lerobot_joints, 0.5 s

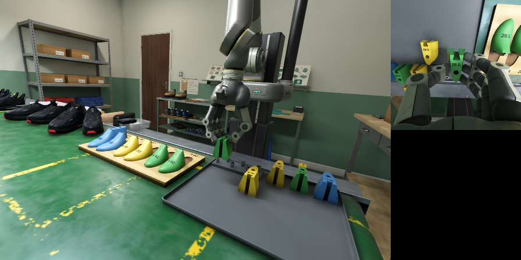R joints -3 27 15 129 -23 30 107, 454 111 153, 0 0 -100, 9 -100 0, 23, tips 0 -23 175, 30 24 177, 0 23 178, -30 18 177. Torso joints 853. Base. Camera 966 358 317, -78 -57 -26, -60 80 7
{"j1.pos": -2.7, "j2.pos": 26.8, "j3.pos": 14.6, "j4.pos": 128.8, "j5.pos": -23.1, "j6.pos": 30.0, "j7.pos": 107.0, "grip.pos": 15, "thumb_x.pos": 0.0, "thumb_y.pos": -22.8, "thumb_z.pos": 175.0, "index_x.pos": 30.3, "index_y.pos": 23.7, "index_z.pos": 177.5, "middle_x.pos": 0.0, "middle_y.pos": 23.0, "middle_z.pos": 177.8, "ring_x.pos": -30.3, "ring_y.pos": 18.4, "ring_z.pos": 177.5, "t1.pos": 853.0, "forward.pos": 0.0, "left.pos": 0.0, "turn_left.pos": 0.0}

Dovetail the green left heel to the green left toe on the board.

{"j1.pos": 13.8, "j2.pos": 25.2, "j3.pos": 13.7, "j4.pos": 131.1, "j5.pos": -21.1, "j6.pos": 28.9, "j7.pos": 88.7, "grip.pos": 5, "thumb_x.pos": 0.0, "thumb_y.pos": 3.0, "thumb_z.pos": 163.1, "index_x.pos": 30.3, "index_y.pos": 9.8, "index_z.pos": 172.5, "middle_x.pos": 0.0, "middle_y.pos": 7.1, "middle_z.pos": 172.7, "ring_x.pos": -30.3, "ring_y.pos": 4.4, "ring_z.pos": 172.4, "t1.pos": 853.0, "forward.pos": 0.1, "left.pos": 0.0, "turn_left.pos": 0.0}
